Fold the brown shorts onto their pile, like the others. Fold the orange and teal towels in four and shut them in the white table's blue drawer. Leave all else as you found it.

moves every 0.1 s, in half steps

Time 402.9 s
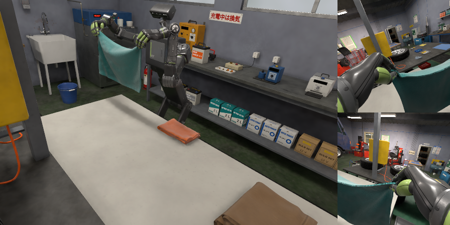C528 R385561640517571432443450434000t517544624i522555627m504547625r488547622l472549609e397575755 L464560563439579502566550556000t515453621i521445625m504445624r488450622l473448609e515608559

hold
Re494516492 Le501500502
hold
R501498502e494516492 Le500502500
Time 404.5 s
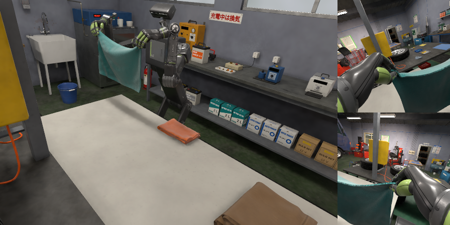C528 R385560640517571432444450434000t517544624i522555627m504547625r488547622l472549609e388605727 L464560563439579502566550556000t515453621i521445625m504445624r488450622l473448609e515608559

Re496522454
R503498500
hold
hold
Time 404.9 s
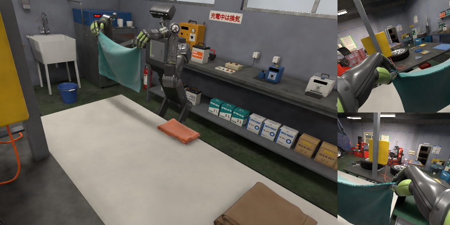C528 R385561640517571432444450434000t517544624i522555627m504547625r488547622l472549609e388608721 L464560563439579502566550556000t515453621i521445625m504445624r488450622l473448609e515607559

hold
hold
hold
hold
hold
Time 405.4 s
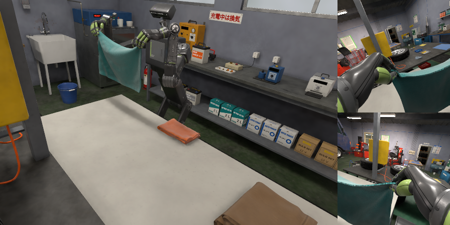C528 R385561640517571432444450434000t517544624i522555627m504547625r488547622l472549609e388608721 L464560563439579502566550556000t515453621i521445625m504445624r488450622l473448609e515607559

R505498503501504502500 L508498501498496501500
R509496505501506502500 L514498499497494500500e516498495
R511494507503506503500 L519498498499492498500e530494489
R513494507504508505500 L522498498499492498500e531492488
